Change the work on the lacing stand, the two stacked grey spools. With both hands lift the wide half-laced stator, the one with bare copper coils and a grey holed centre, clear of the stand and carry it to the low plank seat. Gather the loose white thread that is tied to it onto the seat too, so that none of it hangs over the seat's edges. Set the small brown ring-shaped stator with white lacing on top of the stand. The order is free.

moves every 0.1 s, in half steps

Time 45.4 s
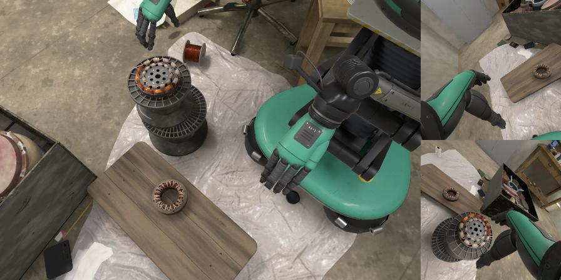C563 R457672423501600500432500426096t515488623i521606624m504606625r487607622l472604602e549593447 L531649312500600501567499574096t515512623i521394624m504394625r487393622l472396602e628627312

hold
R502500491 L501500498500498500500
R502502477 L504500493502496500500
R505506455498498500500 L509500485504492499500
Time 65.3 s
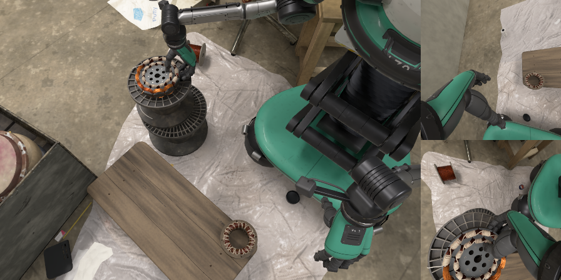C563 R462706416450585483581553525031t515525624i521569626m504572625r487570622l472566609e548637415 L551664280504594534512466593096t515512623i521394624m504394625r487393622l472396602e627646308

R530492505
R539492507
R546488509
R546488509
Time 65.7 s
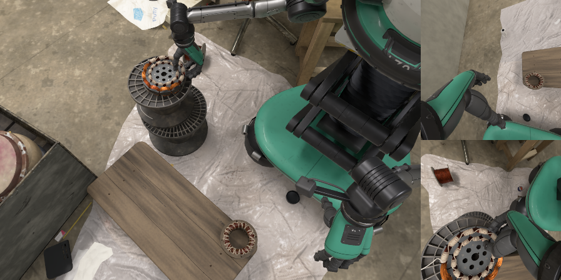C563 R469704417450585484581553526019t516532623i521560623m503573626r487566621l472566609e555635415 L551664280504594534512466593096t515512623i521394624m504394625r487393622l472396602e627646308

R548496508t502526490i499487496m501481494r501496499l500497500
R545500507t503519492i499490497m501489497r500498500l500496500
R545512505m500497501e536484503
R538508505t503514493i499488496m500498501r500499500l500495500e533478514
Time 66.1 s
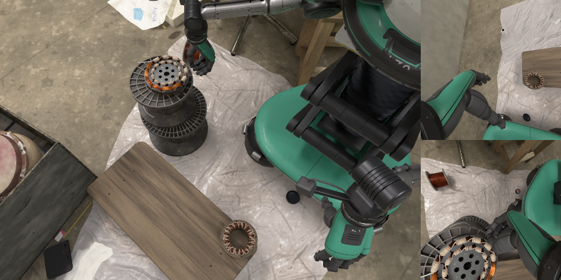C563 R478704419450585483581553526000t516548618i520556623m504557621r487562620l472562609e563632415 L551665280504594534512466593096t515512623i521394624m504394625r487393622l472396602e627646308

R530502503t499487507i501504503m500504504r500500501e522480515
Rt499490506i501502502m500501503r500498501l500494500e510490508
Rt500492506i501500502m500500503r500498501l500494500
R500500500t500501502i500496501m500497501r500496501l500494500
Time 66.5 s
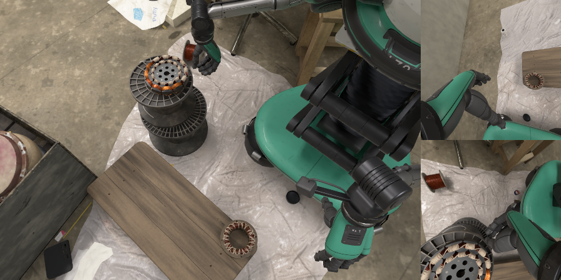C563 R482705419450585483581553525004t515539624i521558625m504558625r487561621l472556609e566629417 L551664280504594534512466593096t515512623i521394624m504394625r487393622l472396602e627646308

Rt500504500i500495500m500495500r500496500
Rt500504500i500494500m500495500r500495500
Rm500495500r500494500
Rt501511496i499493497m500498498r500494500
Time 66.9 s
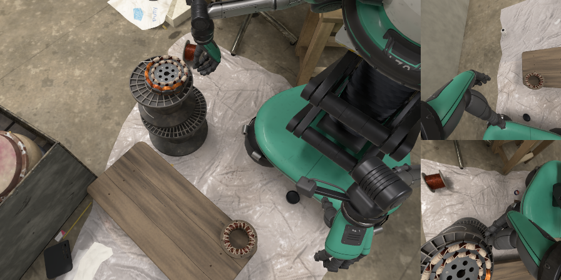C563 R482705419450585483581553525000t515541625i521553626m504553626r487556622l472552609e566629417 L551664280504594534512466593096t515512623i521394624m504394625r487393622l472396602e627646308

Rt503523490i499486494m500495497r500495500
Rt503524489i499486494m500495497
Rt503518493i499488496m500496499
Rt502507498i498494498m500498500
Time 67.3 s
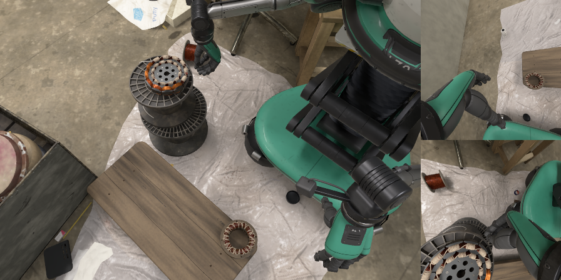C563 R482705419450585483581553525000t514547623i523552626m504552624r487551622l472552609e566630417 L551664280504594534512466593096t515512623i521394624m504394625r487393622l472396602e627646308

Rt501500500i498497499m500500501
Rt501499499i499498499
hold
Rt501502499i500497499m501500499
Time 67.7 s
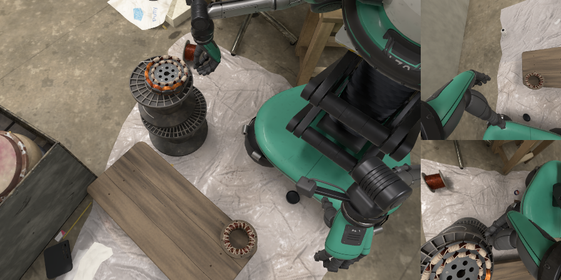C563 R482705419450585483581553525000t514543624i521552626m503552625r487551622l472552609e566630417 L551664280504594534512466593096t515512623i521394624m504394625r487393622l472396602e627646308

Rt501504499
R500498500t501501500i500499500m500502500r500503500l500503500
R499496502t500488502i501513502m500509501r500509501l498512502
R495492503t501473501i501527501m500527502r499527501l499525501
R491490504501500498500t501468500i500528500m500528500r500530500l500526500
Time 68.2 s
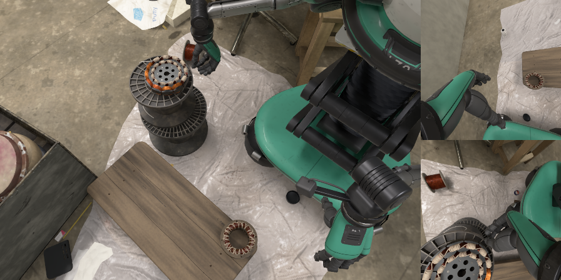C563 R481704420450585483581553525014t514533625i522563628m504562626r487561623l471564611e566629417 L551664280504594534512466593096t515512623i521394624m504394625r487393622l472396602e627646308

R489488505t500475499i499518499m500521499l501519499
R489486507501500498500t500487499i499511498m500510499r501512499l501512498
R491486504t500496500l501507499
R488488503501500498500i499503499m500502500l501504499
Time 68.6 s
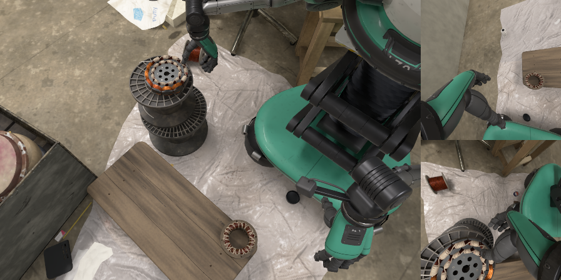C563 R479701421451586484582551526059t514509624i522583626m504584626r488585622l472585609e563630418 L551664280504594534512466593096t515512623i521394624m504394625r487393622l472396602e627646308

R486492502
R485494500
R485496498
R483498496
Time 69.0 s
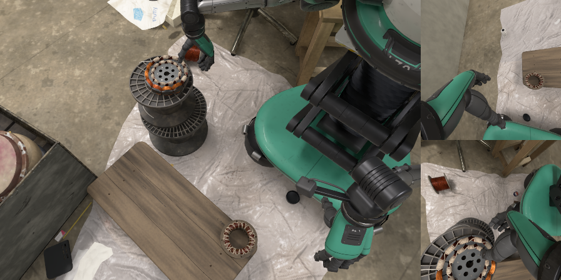C563 R476700421452586485582550526060t515509625i521584626m504584625r488585622l473587609e560631419 L551664280504594534512466593096t515512623i521394624m504394625r487393622l472396602e627646308

R484500496
R486500495
R484500496
R482500494
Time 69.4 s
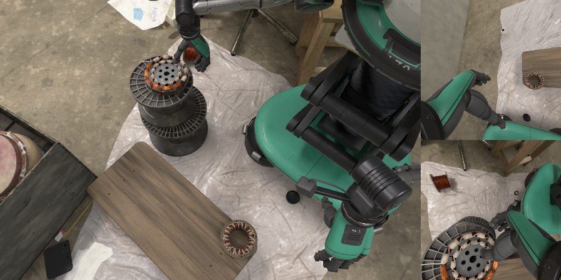C563 R473700420452586485582550526060t515509625i521584626m504584625r488585622l473587609e557632419 L551664280504594534512466593096t515512623i521394624m504394625r487393622l472396602e627646308

R484500494
R486500495
R489504497
R493512498
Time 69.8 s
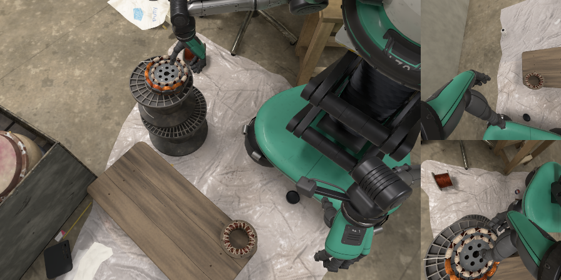C563 R470700419452586485582550526060t515509625i521584626m504584625r488585622l473587609e554633418 L551664280504594534512466593096t515512623i521394624m504394625r487393622l472396602e627646308

R498518500
R500520502
R500516500
R500512500
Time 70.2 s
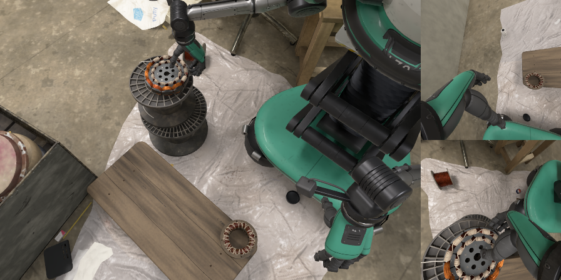C563 R469704419452586485582550526060t515509625i521584626m504584625r488585622l473587609e553634418 L551664280504594534512466593096t515512623i521394624m504394625r487393622l472396602e627646308

R500508500
R500504500
hold
hold
R500500500t500502500i500498500m500498500r500498500l500497500
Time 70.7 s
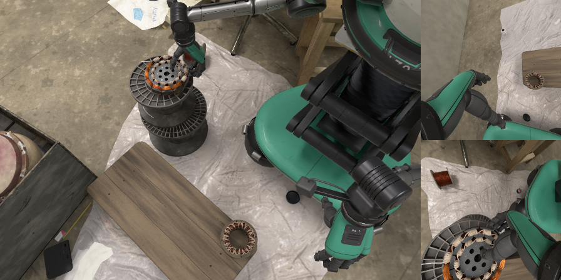C563 R469706419452586485582550526060t515509625i521584626m504584625r488585622l473587609e553634417 L551664280504594534512466593096t515512623i521394624m504394625r487393622l472396602e627646308

R500502500499500502500t500505500i500496500m500495500r500495500l500494500
R500502500499500504500i500496500m500495500
R502502500499500504500t500504500i500495500m500495500r500495500l500495500
R502502500499500504500t500504500i500495500m500495500r500495500l500495500
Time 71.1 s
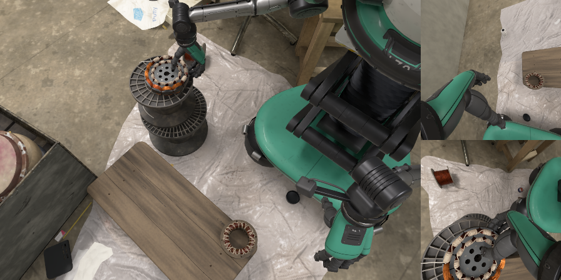C563 R469706419450585484581553526050t515514625i521579626m504579625r488579622l473580609e554634417 L551664280504594534512466593096t515512623i521394624m504394625r487393622l472396602e627646308

Rt500504500i500495500m500495500r500495500l500495500
R500502502499500504500t500504500i500495500m500495500r500495500l500495500
R500504500t500504500i500494500m500498500r500494500l500495500
R500504500499500504500t500504500i500494500m500501500r500494500l500495500
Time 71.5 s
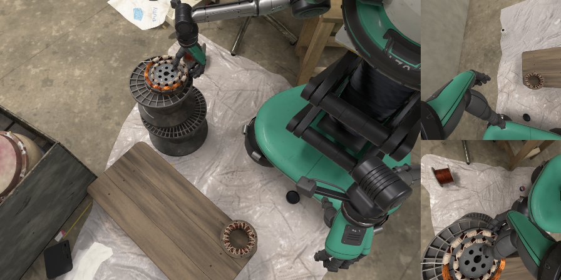C563 R469707419448584484580555526040t515519625i521573626m504574626r488573622l473573609e555634416 L551664280504594534512466593096t515512623i521394624m504394625r487393622l472396602e627646308

R500502500499500504500t500505500i500499500m500501500r500494500l500495500
R500502502497500505500t500505500r500494500l500495500
Rt500505500r500499499l500495500e505496505
R500502500t500501499i500498499m500499500r500498499l500499500
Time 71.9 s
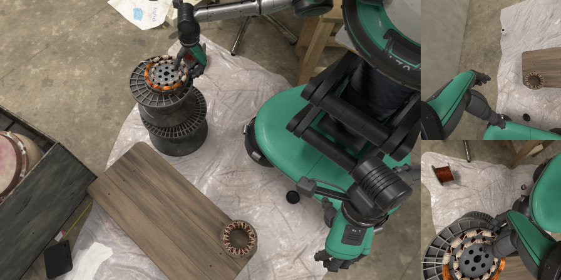C563 R470707419446582482578557525036t515523625i521573626m504574625r488570622l473567609e557633416 L551665280504594534512466593096t515512623i521394624m504394625r487393622l472396602e627646308

Rt501514496i500491498m500496499r500496499
Rt502526492i500484496m500493498r500496499
Rt504535487i500481495m500492498r500495499
Rr500494498
Rm500491498
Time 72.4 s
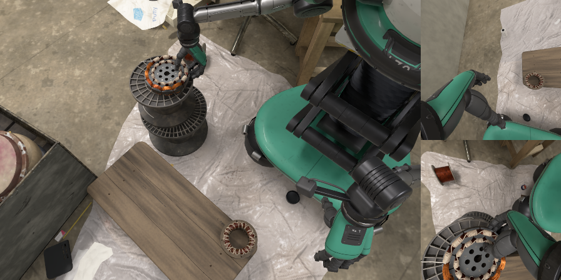C563 R469707419446582482578557525030t515526624i521569625m504572625r487570621l473569609e557633417 L551664280504594534512466593096t515512623i521394624m504394625r487393622l472396602e627646308

Ri499483495
hold
Rr501494499
R500500500500502502500
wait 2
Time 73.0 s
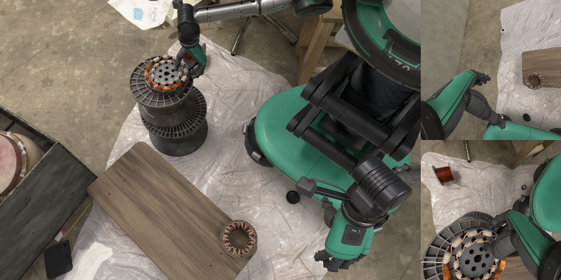C563 R469707419446582483578557525031t515525624i521570625m504572625r487570622l473569609e557633417 L551664280504594534512466593096t515512623i521394624m504394625r487393622l472396602e627646308

R500494500500502498500
R498488500500502494500
R498484500502500493500
R500482502503500495500i499480494m501490497
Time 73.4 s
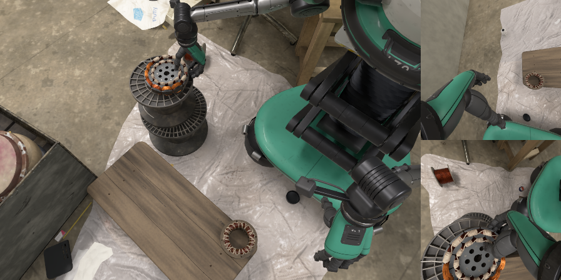C563 R469706419449584483580554526031t515526624i521571625m504573625r487571622l473569609e555634417 L551664280504594534512466593096t515512623i521394624m504394625r487393622l472396602e627646308

R504486501
R511490501501502498500
R519492503
R526494504
